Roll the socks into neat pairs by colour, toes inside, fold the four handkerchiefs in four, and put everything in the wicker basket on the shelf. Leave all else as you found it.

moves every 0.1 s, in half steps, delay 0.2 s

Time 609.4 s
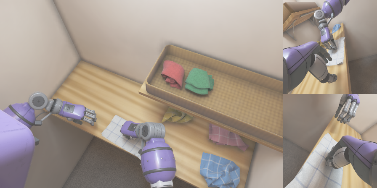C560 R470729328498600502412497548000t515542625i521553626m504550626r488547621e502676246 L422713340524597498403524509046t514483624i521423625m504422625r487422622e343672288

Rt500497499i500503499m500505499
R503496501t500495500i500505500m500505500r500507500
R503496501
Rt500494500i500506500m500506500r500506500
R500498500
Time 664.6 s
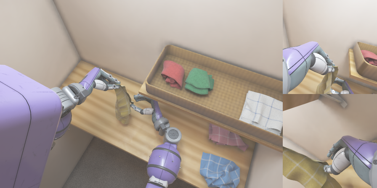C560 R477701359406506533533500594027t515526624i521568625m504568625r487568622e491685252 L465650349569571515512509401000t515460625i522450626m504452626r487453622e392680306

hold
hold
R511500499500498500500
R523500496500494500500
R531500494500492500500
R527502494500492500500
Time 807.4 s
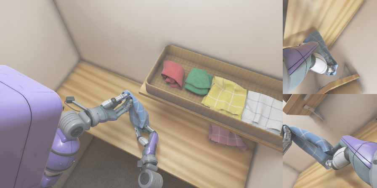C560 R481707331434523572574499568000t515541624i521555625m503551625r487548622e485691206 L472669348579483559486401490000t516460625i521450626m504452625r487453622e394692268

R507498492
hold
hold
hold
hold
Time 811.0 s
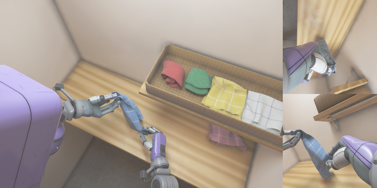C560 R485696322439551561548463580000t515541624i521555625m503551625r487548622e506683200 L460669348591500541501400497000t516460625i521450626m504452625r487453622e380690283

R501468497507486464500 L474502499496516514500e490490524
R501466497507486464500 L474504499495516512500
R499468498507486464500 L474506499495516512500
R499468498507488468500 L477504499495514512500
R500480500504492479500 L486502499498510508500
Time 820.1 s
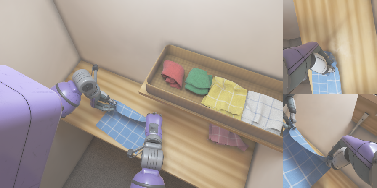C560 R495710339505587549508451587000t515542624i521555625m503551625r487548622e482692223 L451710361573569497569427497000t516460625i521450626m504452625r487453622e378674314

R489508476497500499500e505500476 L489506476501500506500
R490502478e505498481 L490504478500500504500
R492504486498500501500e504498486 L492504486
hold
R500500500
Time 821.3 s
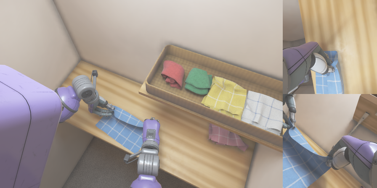C560 R492712334506588547510453587000t515542624i521555625m503551625r487548622e482692217 L448712356569572497572431497000t516460625i521450626m504452625r487453622e376675312

R464514481500518500500e441498481 L488510516501508506500
R472520479e466498480 L490516503501504506500
R482522480497504499500e497498479 L489520488501502506500
R487526477e513498479 L488524479499500507500
R486526478497500499500e518496479 L486524478499500507500
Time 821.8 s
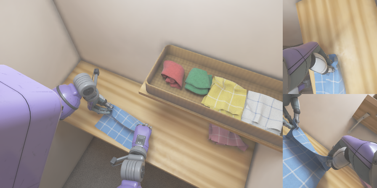C560 R485716329511588546520453586000t515542624i521555625m503551625r487548622e471692213 L446716359566575494575434493000t516460625i521450626m504452625r487453622e376674313

R486526478497500502500e519496480 L486524478501500506500
R486522480495500503500e519496485 L486522480501500506500
R486522480494500501500e519498485 L486522478501500506500
R486520480496500500500e519498485 L486520480500500504500
R487518482496500500500e515498487 L486518480500500504500
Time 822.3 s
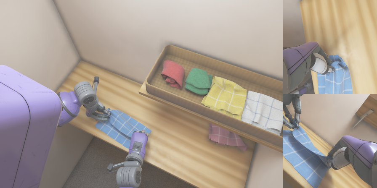C560 R481723323510590542520456588000t515542624i521555625m503551625r487548622e476691207 L442722353561579494579439492000t516460625i521450626m504452625r487453622e373676309

R490518483494500501500e512496489 L488518484500500504500
R488520484e508496491 L488518484500500504500
R489518485497500502500e508498491 L489518485500500504500
R494512490497500502500
L498504497
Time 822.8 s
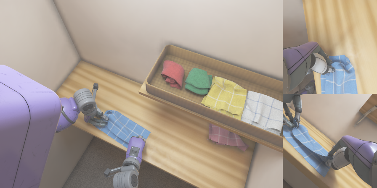C560 R478728319510591539521460589000t515542624i521556625m503551625r487548622e478691204 L439727348558581494581442492000t516460625i521450626m504452625r487453622e371677307

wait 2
R500500500
L497500499500498500500
L496500497500492491500
R499500498e512498500 L493500495501484481500
R498500497e518498499 L490498494500482475500t500486495
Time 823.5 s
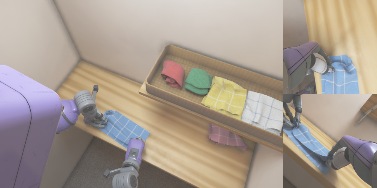C560 R477728318509592538521461590000t515542624i521556625m503551625r487548622e479691204 L438728348557582495581442492000t516460625i521450626m504452625r487453622e370678306

R498500497e518498499 L489498492500480472500
R498500497 L491500492500480472500
L492500493500482475500t501484494i499510496m500502499
R499500498 L494500497500488484500t501482494i499511496
Lt501480492i499512495m501503498
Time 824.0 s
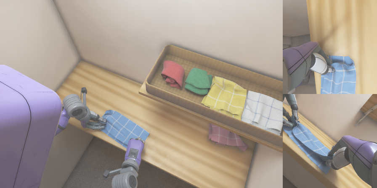C560 R477728318509592538521461589000t515542624i521556625m503551625r487548622e482690204 L437727346573568505568427504000t516460625i521450626m504452625r487453622e362680298

Lt501482494i499511496m501502499
Lt501480492i499512495m501503498
Lt500486495i499508497m500501499
Lt501484495i499509497m500502499
Lt501482494i499510496
Lt501484494i499509496
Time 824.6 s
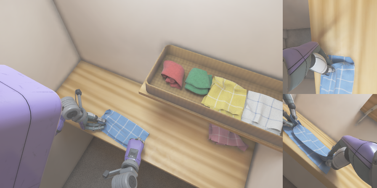C560 R477728318509592538521461590000t515542624i521556625m503551625r487548622e482690203 L437727346577563509563422507000t516460625i521450625m504452624r487453622e359680295

Lt501487495i500509497m500502499
Lt501485495i499510496
Lt501483494i499512496m500503499
Lt501481493i498512495m500504498
Lt502479492i498514495
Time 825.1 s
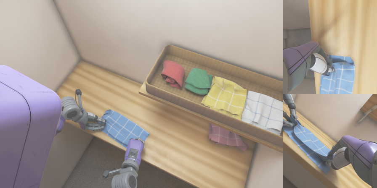C560 R477728318509592538521461590000t515542624i521556625m503551625r487548622e482690203 L437727346577563509563422507000t515459625i522449626m504452625r487453622e359680295

Lt501484494i499510496m501502499
Lt501488496i499508497m501501499
hold
Lt501487496m500502499
Lt501488496
Lt501489496i499508497m500502499
L500498500t500494498i500504499m500499500r500497500
L503498501t500499498i500499499m500496500r500494500
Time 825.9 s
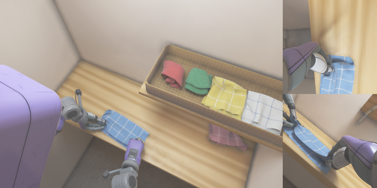C560 R477728318509592538521461590000t515542624i521556625m503551625r487548622e482690203 L437727346577563509563422507000t515459625i521449626m504451625r487453622e359680295

Lt500505500i500491501m500491501r500491500
L503498501t500502499i500497499m500495500r500494500
Lt501507500i500492499m500491501r500492500
L503498501t500503500i500498499m500497500r500496500
L502496499t500507500i500493500m500493500r500492500
L502494499t500503500i500497501m500497500r500496500
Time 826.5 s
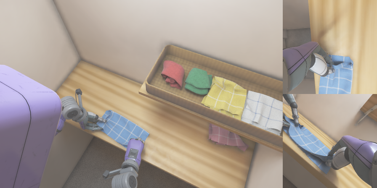C560 R477728318509592538521461590000t515542624i521556625m503551625r487548622e482690203 L437726346577563509563422507006t515464624i521443625m504442625r487443622e360680295

L502494499t500508500i500493500m500493500r500492500
L500496500t500503500i500497500m500497500r500497500
L492496498t500506500i500495500m500495500r500495500
Rt501513495 L485496497t500502500r500498500
R499500498496500500500t501507497i500495498m501499498r500503500 L482498496t500504500i500496500m500496500r500496500
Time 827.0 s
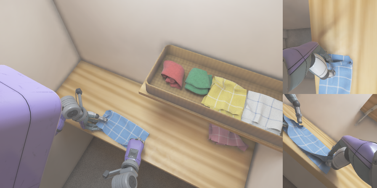C560 R477728318509592538521461590000t515542624i521556625m503551625r487548622e482690203 L437725346577563509563422507021t515471624i521435625m504435625r487434622e359680295

R499498498492500502500t500498500i500500499m501505500r500508500 L483500498t500503500i500497500m500497500
R499498498492500502500t499494501i500502500m500507500r500509500 L481498499r500497500
R499498498492500502500t499493501i500503500m500507500r500509500 L480496497t500503500i500498500m500498500r500498500
R501498497491500500500t499493501i500504501m500506500r500506500 L476492495
R501498497489500501500t500495500i500504500m500504500r500505500 L475488496t500503500i500498500m500498500r500498500
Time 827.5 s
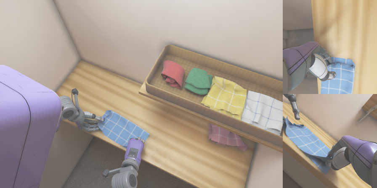C560 R477728317508594534522465591002t515539624i521556625m504556625r487556622e483690205 L433724345577563509563422507030t515475624i521431625m504430625r487430622e355679294

R499498498484500504500t500495500i500504500m500504500r500504500 L473488497i500498500
R499496498482500505500i500504500r500504500 L476484498i500498500m500498500r500498500
R499496498480500505500t500495500i500505500m500505500r500505500 L477472497e474484503
R498498497480500505500 L482462496t501501500i500499500e477482508
R498498497484500504500t500494500i500506500m500506500r500506500 L485458497
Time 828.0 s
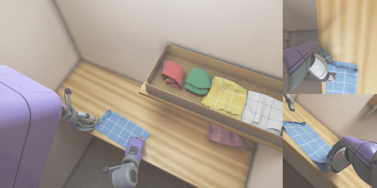C560 R477728316505597522522477595016t515531624i521563625m504562625r487563622e486691209 L426721344577563509563422507035t514478624i521428625m504428625r487427622e349676293

R500496496488500502500t500497500i500503500m500503500r500503500 L490464499
R499496494489500501500t500494500i500506500m500506500r500506500 L493478499
R499492494492500502500t500497500i500503500m500503500r500503500
R500484496t500496500i500504500m500504500r500504500
R501476497t500497500i500503500m500503500r500503500
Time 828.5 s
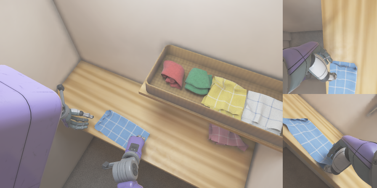C560 R476727314503599510523489597028t515525624i521569625m504569625r487569622e486691213 L424713344577563509563422507037t515479624i521427625m504427625r487427622e346673294

R501472497
R500470496t501497500i500502500m500502500r500502500
R498472497
R499476498
R499486498
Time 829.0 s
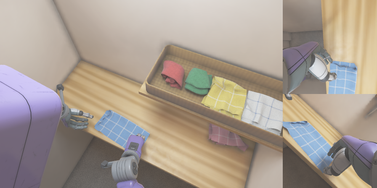C560 R476721313502600509523491597038t515520624i521574625m504574625r487574622e487691214 L423713344577563509563422507037t515479624i521427625m504427625r487427622e346673294

hold
R500500500
hold
R501500502500496500500 L503500501502506499500
R501498506500484500500 L507500501503518498500
R500498509497474499500i500501500m500501500r500501500 L511500503506530499500
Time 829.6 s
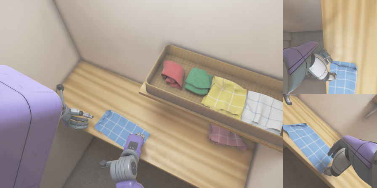C560 R476718313502600509523491597040t515519624i521574625m504574625r487575622e487691214 L423713344577563509563422507037t515479624i521427625m504427625r487427622e346673294

R500496512497470499500 L514500504508536498500
R500498512498472501500t500499500 L511500503508538498500
R498496513498470501500 L510500501507540496500
R499496510498470501500 L510500501509538495500
R500496512498470501500 L510498501509538495500
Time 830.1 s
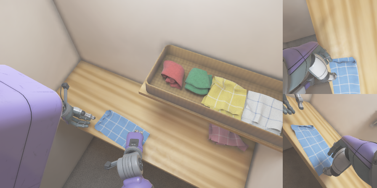C560 R476718315501600508503492600041t515519624i521575625m504575625r487575622e495690218 L426713344578562493561421488037t515479624i521427625m504427625r487427622e346672297

R500498512498470501500t500499500i500501500m500501500r500501500 L510498501509538495500
R500498512498472501500 L510498501509536495500
R500496512500472500500 L510500501510538494500
R499496510500470500500 L509500500510538494500
R497498511497470499500t500499500 L507498501510538494500
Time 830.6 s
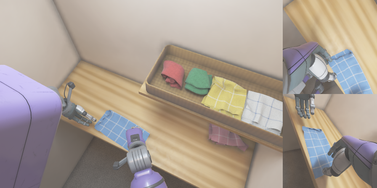C560 R475717318499600506477494597042t515518624i521576625m504576625r487576622e505687223 L428713343575560471549421463037t515479624i521427625m504427625r487427622e346669300

R493504516497472499500 L507498501510536494500
R488508520497472499500i500501500m500501500r500501500 L507500501510536494500
R487512521500472500500 L505500502511536496500
R487510521500472500500 L505500502510538494500
R488510520497474499500 L504500500510536494500
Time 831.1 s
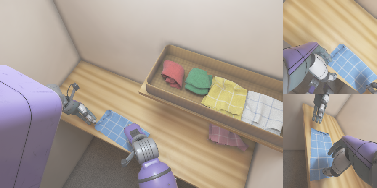C560 R474718322499600504451496587044t515517624i521576625m504576625r487577622e512682232 L430712343564560452527424441037t515479624i521427625m504427625r487427622e347667304

R487510521497474499500t500499500 L504500500512536493500
R487510521499472498500 L504500500514536492500
R488510520500472500500i500501500r500501500 L505500502512536493500
R487510521500472500500 L505498502512536493500
R487510521497472499500m500501500 L504500503514536492500
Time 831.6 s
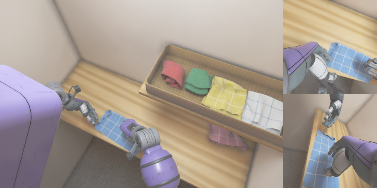C560 R470720327499600503431497572045t515517624i521577625m504577625r487577622e513680242 L431713342549563440501430428037t515479624i521427625m504427625r487427622e348666306

R487510521497472499500 L504500503514536492500
R489512518499476498500 L502500503514536492500
R493518508499484498500 L504500503514536492500
R497520502500492500500 L502502503516536491500
R500522500500496500500 L504500503516536491500
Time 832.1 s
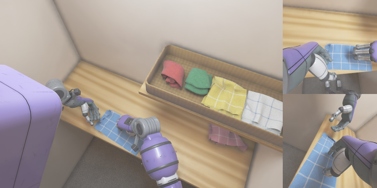C560 R467723332499600501417499556046t515517624i521578625m504578625r487578622e512677250 L431713343535567434476439425037t515479624i521427625m504427625r487427622e349666308

R502522499499496498500 L502502503516536491500
R500518500 L502502503516536491500
R500516500 L503502505516536488500
R500516500 L504502507516534488500
R500514500 L502502508517534490500
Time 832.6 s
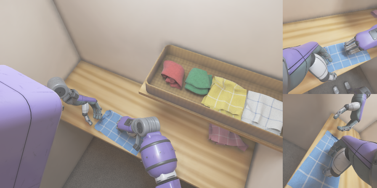C560 R467728332500600500414500552046t515516624i521578625m504578625r487578622e510677252 L431713343519574435448452429037t515479624i521427625m504427625r487427622e351665310

R500508500 L501502506517534490500
L504502507517534490500
L504502507517534490500
L505502509517534490500
L505502509519534489500
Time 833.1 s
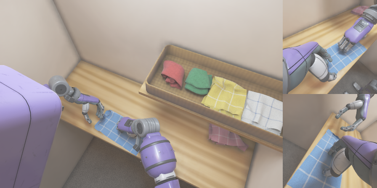C560 R467730332500600501414500552046t515516624i521577625m504578625r487578622e509678252 L431714345508582443424468443037t515479624i521427625m504427625r487427622e352665311

L506502510519534489500
L504502511521534488500
L506502510519534489500
L507502512521534488500
Rm501500501 L507502512521532488500
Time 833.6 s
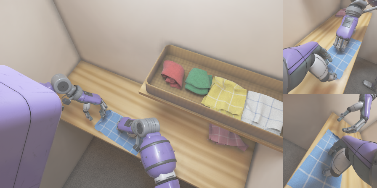C560 R467730332500600501414500552046t515516624i521577625m504578625r487578622e509678252 L432715348501590457408483464037t515479624i521427625m504427625r487427622e355665313

Rt500500501 L509502511520532486500
Ri500501501 L510502513521532488500
L510502513523532487500
Rt499500500m500501500 L510502513523532487500
Ri500499499 L510502513523532487500
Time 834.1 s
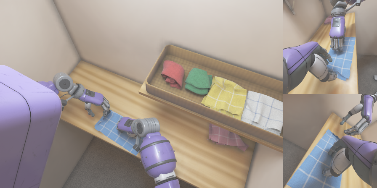C560 R467730333500600501414500552047t515516625i521578625m505577626r487578622e509678252 L434716352500596474400498491037t515479624i521427625m504427625r487427622e357666314

L512500514523532487500
Rm499501500 L513500515524530486500
L511500512521526488500
Rt499499499 L506500506
Rm500501500
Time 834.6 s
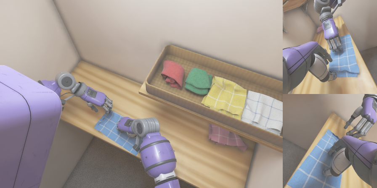C560 R467730332500600501414500552046t515516625i521577625m504578625r487578622e509678252 L437716356507600493402508520037t515479624i521427625m504427625r487427622e360666315

hold
hold
hold
Ri500501501 Le514518488
Le527534478
Rt500500501 Le534540471
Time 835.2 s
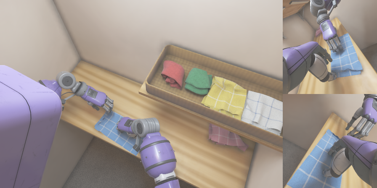C560 R467730332500600501414500552047t515515624i521577625m504578625r487578622e509678252 L438716357510600497404510526037t515479624i521427625m504427625r487427622e362667315

Le538536474
Rm500501501 L501500502e543534474
Le542530476
Ri500501500m500499500 L500502500
hold
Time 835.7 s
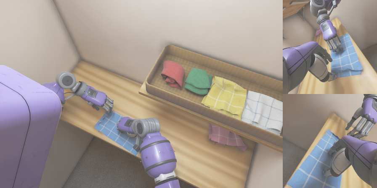C560 R467730332500600501414499552047t515516625i521577626m504578625r487578622e509678252 L438716357510599497404510526037t515479624i521427625m504427625r487427622e369675309

hold
L504516500501504502500
L509532500503508505500
L512542498502510508500
Ri500502500 L512538498502510508500
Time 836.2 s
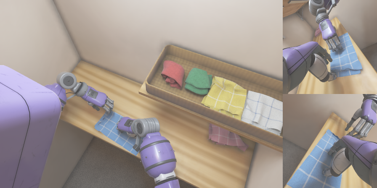C560 R467730332500600501414500552047t515516625i521577626m504578625r487578622e509678252 L439718357509600497404509528037t515479624i521427625m504427625r487427622e372677307

L508534498501506506500
Ri500502499 L502528499503502505500
Rt500500499 L500522500502500503500
L500522500502500503500
Ri500499501 L496514505
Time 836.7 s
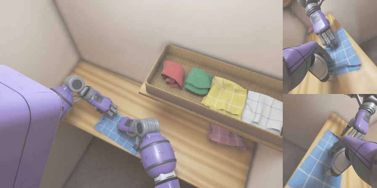C560 R467730332500600501414500552047t515516625i521579625m504578625r487578622e509678252 L440727356503600499406503533037t515479624i521427625m504427625r487427622e376677308

Rt500501500 L488506507
L483500510
Ri500499500 L481500511
Rm500501500 L481500511
L481500511
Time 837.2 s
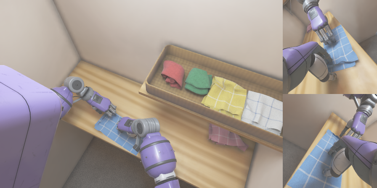C560 R467730333500600501414499552047t515516624i521579626m504577625r487578622e509678252 L438729358502600499406502533037t515479624i521427625m504427625r487427622e376677308

Rt500500501i500498500 L483502510
L484502512
Ri500498499 L485500511
L485500511
L483500510
